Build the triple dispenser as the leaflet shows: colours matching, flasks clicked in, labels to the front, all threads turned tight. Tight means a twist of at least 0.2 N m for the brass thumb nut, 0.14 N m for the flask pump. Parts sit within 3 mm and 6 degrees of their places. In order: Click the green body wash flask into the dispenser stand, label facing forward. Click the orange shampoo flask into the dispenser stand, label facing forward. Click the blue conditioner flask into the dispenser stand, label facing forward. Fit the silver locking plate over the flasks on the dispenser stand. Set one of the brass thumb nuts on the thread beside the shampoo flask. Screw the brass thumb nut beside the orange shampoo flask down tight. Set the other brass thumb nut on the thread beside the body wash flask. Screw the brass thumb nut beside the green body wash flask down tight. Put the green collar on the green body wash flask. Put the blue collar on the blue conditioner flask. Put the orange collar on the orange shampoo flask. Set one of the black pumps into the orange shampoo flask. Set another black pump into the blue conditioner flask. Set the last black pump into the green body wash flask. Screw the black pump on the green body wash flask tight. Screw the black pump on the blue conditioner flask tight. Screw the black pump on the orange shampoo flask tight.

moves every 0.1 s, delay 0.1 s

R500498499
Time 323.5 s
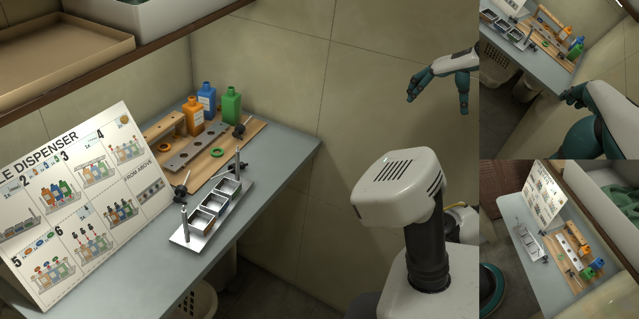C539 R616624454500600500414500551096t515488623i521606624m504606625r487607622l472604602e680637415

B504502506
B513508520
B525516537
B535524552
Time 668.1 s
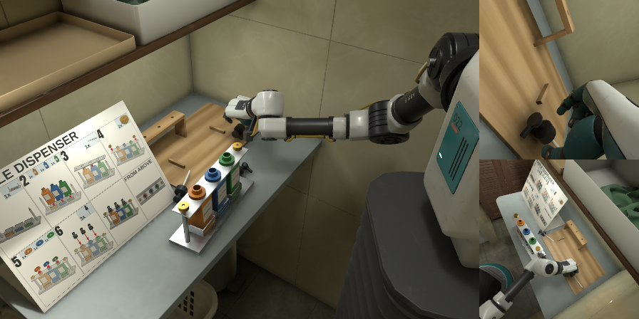C539 R503687526508585551412483544031t515515624i515578626m506544574r490540566l478540560e594643460

hold
hold
R500500500
R500502501
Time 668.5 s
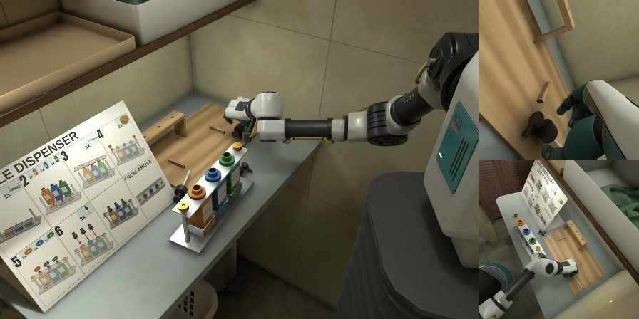C539 R503688526509585551412482545031t515515624i515578626m506544574r490540566l478540560e594643460

R501504503500501500500
R501506504
R501507504
R501507504
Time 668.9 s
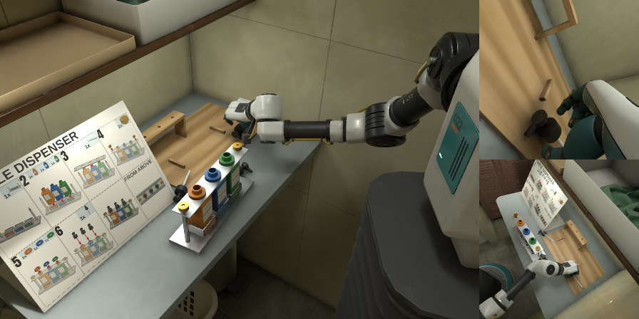C539 R503691528510585551413483545031t515515624i515578626m506544574r490540566l478540560e592643459

R501505503
R501502502
R501500501
hold
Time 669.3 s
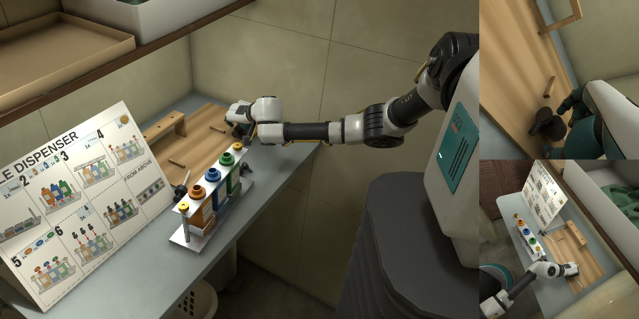C539 R503693529509585551413482545031t515515624i515578626m506544574r490540566l478540560e591644459

R500498499
hold
Rt500505500i500495500
hold
Rt500505500i500495500
Rt500504500i500495500
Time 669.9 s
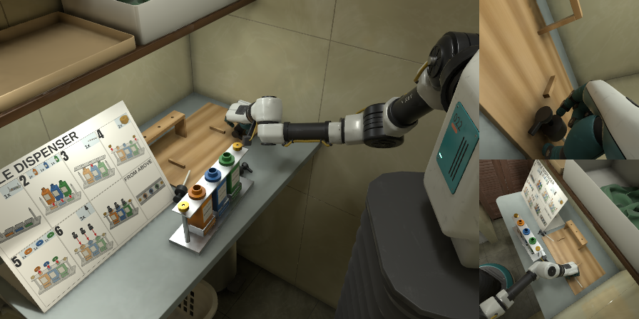C539 R503693529509585551413482545027t515517624i515576626m506544574r490540566l478540560e591644459

Rt500504500i500495500
Rt500504500i500495500
Rt500504500i500495500
Rt500504500i500494500
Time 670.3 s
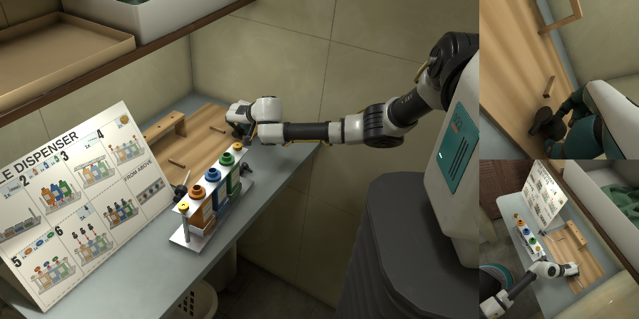C539 R503693529509585551413482545018t515523624i516569626m506544574r490540566l478540560e591644459

Rt500502499i500496499
Rt501507499i501492498m500500498r500500498l501500499
Rt501512497i502488496m500500497r500500497l501500497
Rt501513497i501488497m500500497r500500497
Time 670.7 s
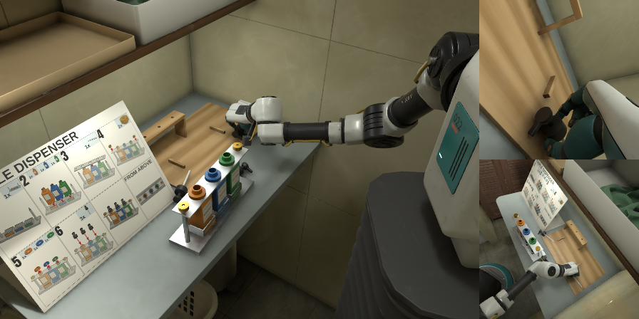C539 R503693529509585551413482545016t515524624i516567626m506544573r490540565l479540559e591644459

Rt501514497i501487497m500500497r500500497l501500497
Rm500500497r500500497
Ri502487496m500500497r500500497l500500498
Rm500500497r500500497l500500498
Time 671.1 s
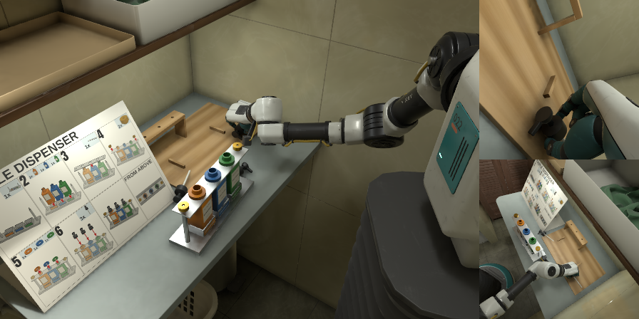C539 R503693529509585551413482545016t515525624i515566626m506544569r490540561l479540555e591644459

hold
R500497499m500500497r500501497l500501498
R500492499
R500486498500499500500m500500497l500501498
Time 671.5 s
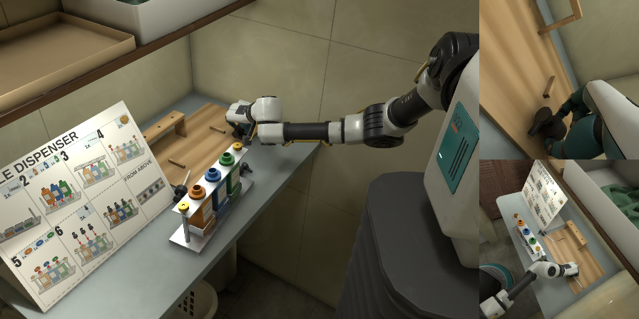C539 R503693529509585551413482545016t515525624i515566625m506544566r490541558l479540553e591643459

R499479494497496500500m500501498r499501499
R496474488494492500500
R492472475489489501500
R488472462484488503500r500501499l500501499
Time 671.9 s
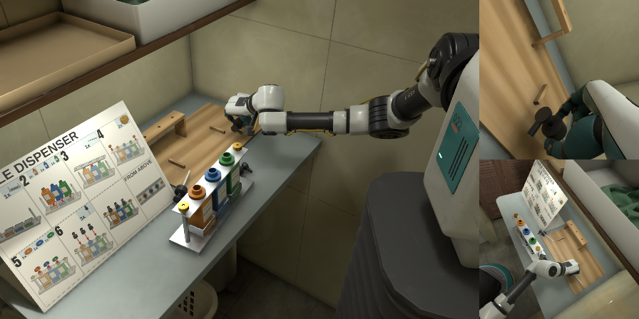C539 R502685526505588547409485539016t515525624i515566625m506545563r490542557l478541551e595640463

R486473454481489504500
R485473451480489504500
R485474450480490503500
R484474449479491503500
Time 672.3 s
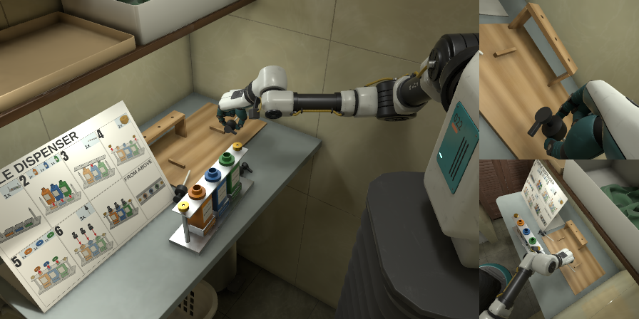C539 R496674506494597523405488528016t515525624i515566625m506545563r490542556l478542551e600633471

R484474450479491503500
R485475450479492503500
R486475450478492503500
R486474450478492504500
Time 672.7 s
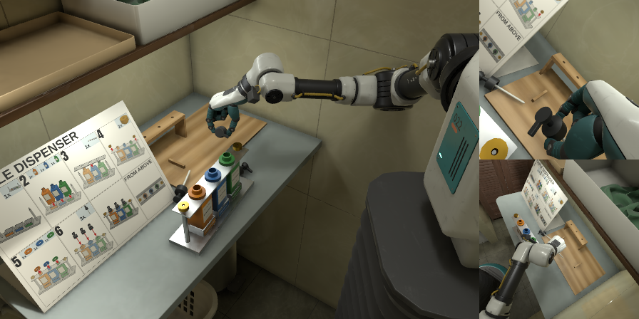C539 R489665485489599493402490519016t515525624i515566625m506545563r490542556l478542551e598628475

R486474450478493504500
R486474450477493503500
R487474450477493502500
R488475450477493502500
